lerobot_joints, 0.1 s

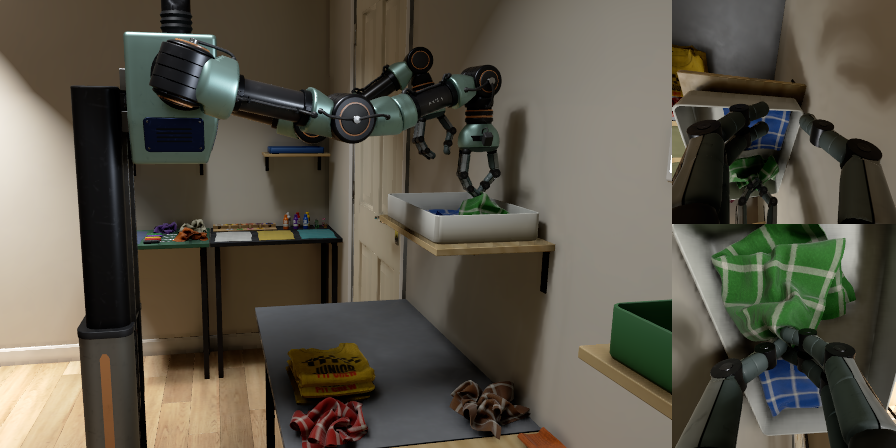R joints 71 -10 38 -4 -108 -164, 696 -133 1251, 3 0 -100, -99 13 -3, 0, tips 0 -5 145, 12 4 146, -12 3 147. L joints 67 -9 59 1 -112 -165, 704 131 1322, 23 -12 -97, 97 13 21, 31, tips 0 25 145, 12 -23 146, -12 -24 147. Torso joints 935. Base. Camera 116 -1352 1413, 20 96 -18, 98 -21 1
{"right_j1.pos": 71.1, "right_j2.pos": -10.2, "right_j3.pos": 38.3, "right_j4.pos": -3.9, "right_j5.pos": -107.5, "right_j6.pos": -164.1, "right_grip.pos": 0, "right_thumb_x.pos": 0.0, "right_thumb_y.pos": -4.9, "right_thumb_z.pos": 144.9, "right_index_x.pos": 11.5, "right_index_y.pos": 4.4, "right_index_z.pos": 146.4, "right_middle_x.pos": -11.5, "right_middle_y.pos": 3.5, "right_middle_z.pos": 146.7, "left_j1.pos": 67.3, "left_j2.pos": -9.0, "left_j3.pos": 58.8, "left_j4.pos": 1.3, "left_j5.pos": -112.1, "left_j6.pos": -165.0, "left_grip.pos": 25, "left_thumb_x.pos": 0.0, "left_thumb_y.pos": 24.7, "left_thumb_z.pos": 145.4, "left_index_x.pos": 11.5, "left_index_y.pos": -23.2, "left_index_z.pos": 146.5, "left_middle_x.pos": -11.5, "left_middle_y.pos": -23.6, "left_middle_z.pos": 146.5, "t1.pos": 934.7, "forward.pos": 0.0, "left.pos": 0.0, "turn_left.pos": 0.0}

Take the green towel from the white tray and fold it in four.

{"right_j1.pos": 72.7, "right_j2.pos": -9.2, "right_j3.pos": 40.4, "right_j4.pos": -4.7, "right_j5.pos": -108.2, "right_j6.pos": -162.4, "right_grip.pos": 0, "right_thumb_x.pos": 0.0, "right_thumb_y.pos": 18.3, "right_thumb_z.pos": 130.5, "right_index_x.pos": 11.5, "right_index_y.pos": -14.2, "right_index_z.pos": 136.1, "right_middle_x.pos": -11.5, "right_middle_y.pos": -15.5, "right_middle_z.pos": 136.3, "left_j1.pos": 67.2, "left_j2.pos": -9.0, "left_j3.pos": 59.0, "left_j4.pos": 1.4, "left_j5.pos": -112.1, "left_j6.pos": -165.0, "left_grip.pos": 25, "left_thumb_x.pos": 0.0, "left_thumb_y.pos": 25.4, "left_thumb_z.pos": 145.8, "left_index_x.pos": 11.5, "left_index_y.pos": -24.0, "left_index_z.pos": 146.7, "left_middle_x.pos": -11.5, "left_middle_y.pos": -24.1, "left_middle_z.pos": 146.8, "t1.pos": 934.7, "forward.pos": -0.1, "left.pos": 0.0, "turn_left.pos": 0.0}
